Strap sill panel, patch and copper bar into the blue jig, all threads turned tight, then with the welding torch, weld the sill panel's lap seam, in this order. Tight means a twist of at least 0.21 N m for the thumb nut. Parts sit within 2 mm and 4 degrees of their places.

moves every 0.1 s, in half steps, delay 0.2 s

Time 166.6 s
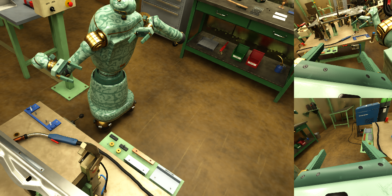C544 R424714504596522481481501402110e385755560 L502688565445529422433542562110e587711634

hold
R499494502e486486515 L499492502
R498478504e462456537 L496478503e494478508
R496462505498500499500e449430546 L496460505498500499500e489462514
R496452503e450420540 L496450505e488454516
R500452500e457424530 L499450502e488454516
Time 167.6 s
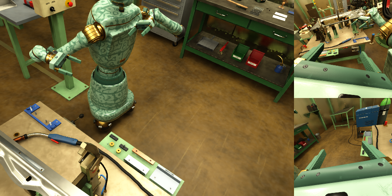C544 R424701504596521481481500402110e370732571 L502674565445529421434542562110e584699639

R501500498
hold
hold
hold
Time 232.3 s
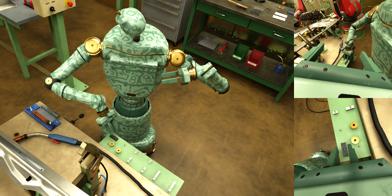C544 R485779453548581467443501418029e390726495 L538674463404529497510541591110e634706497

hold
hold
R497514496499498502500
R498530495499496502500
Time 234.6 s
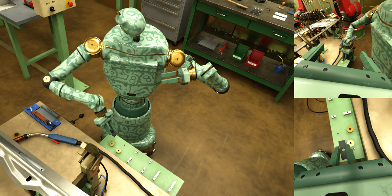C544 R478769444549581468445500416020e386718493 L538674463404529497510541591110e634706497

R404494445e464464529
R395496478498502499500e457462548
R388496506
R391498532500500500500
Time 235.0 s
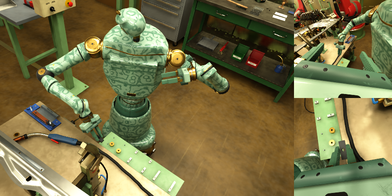C544 R461768434549581467445500417020e379710499 L538674463404529497510541591110e634706497

R395500547
R399500554
R400498556
R401498554
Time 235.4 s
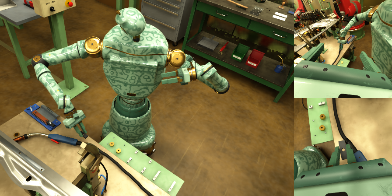C544 R438768442549581467444500417020e369700516 L538674463404529497510541591110e634706497

R400498556
R401498554
R398498555
R401498554
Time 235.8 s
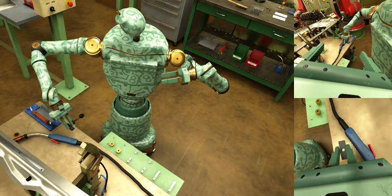C544 R414768455549581467444499417020e366689532 L538674463404529497510541591110e634706497

R401498554
R402500555
R401498554
R400498556e505488531
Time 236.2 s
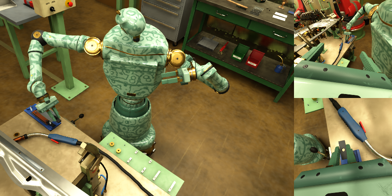C544 R395768465549581467444500417020e366680542 L538674463404529497510541591110e634706497

R400498556
R401498554502500501500
R402500555
R402500555
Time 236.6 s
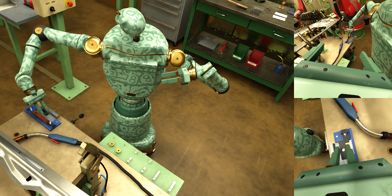C544 R370768477549581467444500417020e367677547 L538674463404529497510541591110e634706497

R406502553
R425514541
R452526526
R476520513
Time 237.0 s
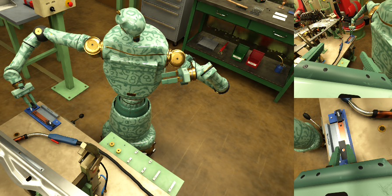C544 R354769486549581467444500417020e367679546 L538674464404529497510541590110e634706497

hold
hold
R502500501500498500500
hold
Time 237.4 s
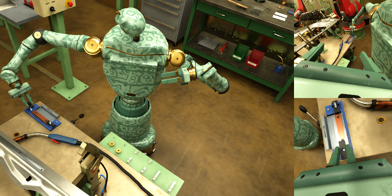C544 R351772488548581467444500417020e367681544 L538674463404529497510541591110e634706497

hold
hold
R501502498
R501508498
R501510498500502500500
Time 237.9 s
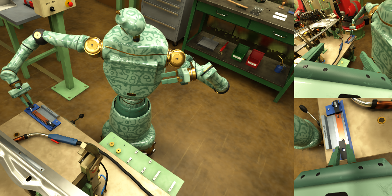C544 R351773488549581467445500417020e367682543 L538674463404529497510541591110e634706497

R500510500
R500510500
R500510500
R502510501
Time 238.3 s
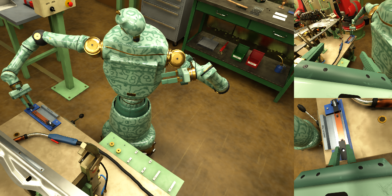C544 R351775487549581467444500417020e366683542 L538674463404529497510541591110e634706497

R502510501
R500510500
R500510500
R500510500
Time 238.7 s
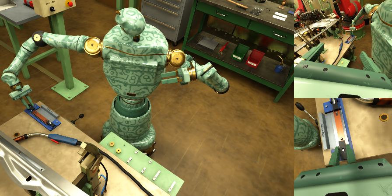C544 R351777488549581467444500417020e366684541 L538674463404529497510541591110e634706497

R500510500
R500510500
R500508500
R500504500
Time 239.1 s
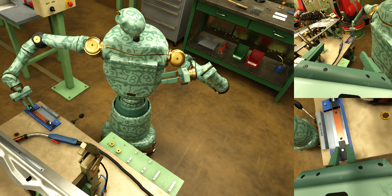C544 R351780487549581467444500417020e366686540 L538674463404529497510541591110e634706497

hold
hold
R500500500500500500510
R500500500500500500509
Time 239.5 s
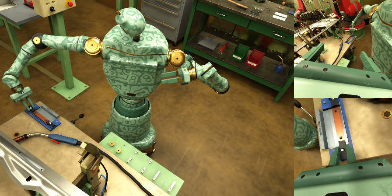C544 R351781487549581467444500417020e366686539 L538674463404529497510541591110e634706497

hold
hold
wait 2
R504468500
R516442494502502501500
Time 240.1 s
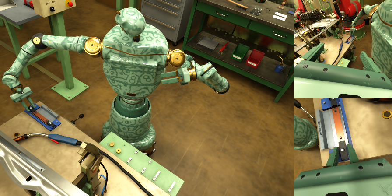C544 R351780487549581467444500417029e366686539 L538674463404529497510541591110e634706497

R549450481505508503500
R581474466509514504500
R599490456510516507500
R600498457510516507503
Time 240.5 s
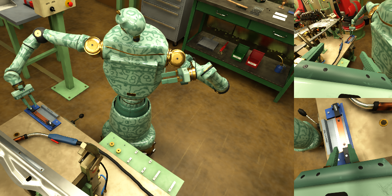C544 R360772483545583468440502420029e367678547 L538674464404529497510541591110e634706497

R601500455511518505500e501492498
R602502454511518505500
R602502454510518507500
R603502456510518507500
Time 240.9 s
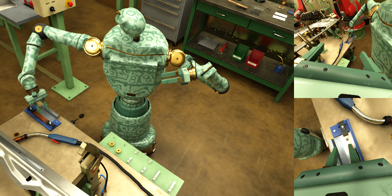C544 R382772474537588470430505428032e367675546 L538674463404529497510541591110e634706496

R602502458511518505500
R602504458511518505503
R599504456510520507500
R599502455510520507500
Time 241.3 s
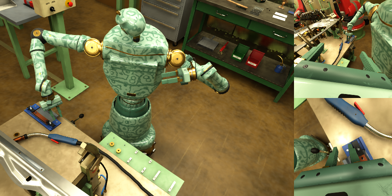C544 R405772466529592474422507438032e366682538 L538674463404529497510541591110e634706496

R601500455510520507500
R601500455510518507500e523588411
R603502456510518507500e536582397
R600502457510518507500
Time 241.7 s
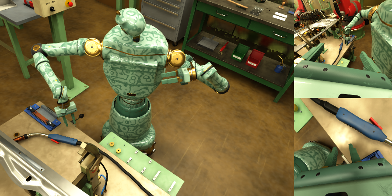C544 R426773457521595478414508450035e368700522 L538674463404529497510541591110e634706496

R602502458512518508500
R604502459512518508503
R603502461510518507500
R604500459510518507500
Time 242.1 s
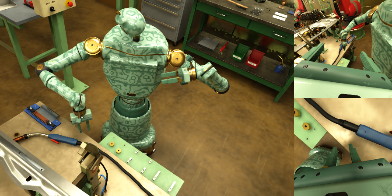C544 R448773448513598484408506462036e381715499 L538674463404529497510541591110e634706497

R604500459511516505500e592500396
R604500459511516505500e596476397
R600498457510518507500e601466409
R602498458510518507500e610478424
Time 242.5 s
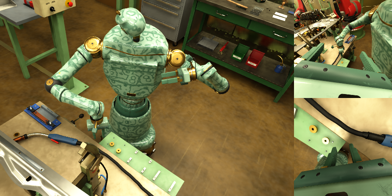C544 R470774439506599491403504474038e400716476 L538674463404529497510541591110e634706496

R599504461509516504503e612490443
R590512465509514504500e607490458
R560530476505510503500e577500477
R528546489
